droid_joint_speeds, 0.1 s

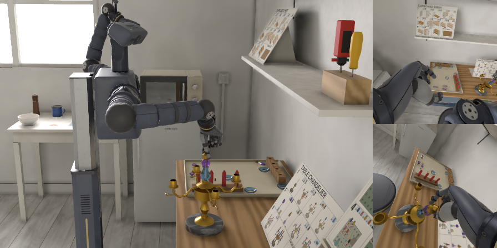R joints 41 97 -41 124 118 -60 -42, 371 -320 304, -2 -2 -100, 42 91 -2, 3, tips 1 35 124, 27 60 125, 7 45 70, -10 41 63, -21 41 56. L joints 82 126 -8 101 148 -106 49, 120 381 686, 17 -62 -77, -97 -26 -1, 27, tips 15 -18 124, 15 -76 125, 6 -44 74, -10 -40 66, -21 -39 59. Torso joints 744. Base. Camera 108 -1798 829, 12 96 -26, 99 -12 1

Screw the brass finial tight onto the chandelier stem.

[0.00, 0.03, -0.01, 0.02, 0.02, 0.02, -0.01, 1.00, 0.000, 0.000, 0.000, -0.017, -0.004, -0.008, 0.000, 0.000, 0.000, 0.000, 0.000, 0.000, 0.000, 0.000, 0.000, 0.01, 0.01, 0.00, -0.01, 0.01, -0.01, 0.00, 0.72, 0.000, 0.000, 0.000, 0.000, 0.000, 0.000, 0.000, 0.000, 0.000, 0.000, 0.000, 0.000, 0.000, 0.000, 0.000, 0.000, 0.000, 0.000, 0.00]
